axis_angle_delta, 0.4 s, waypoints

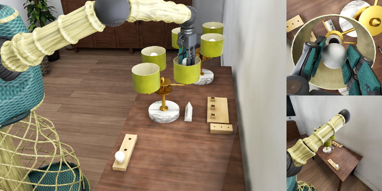R 867 -346 342, 0 0 -100, -18 98 0, 42. Base. Camera 144 -1369 937, 35 77 -53, 89 -46 -7

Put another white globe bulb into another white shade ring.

position: -0.1 0.0 -1.7; rotation: 0.37 -0.90 0.22 0.1; gripper: 3.9
base: 0.0 0.0 0.0
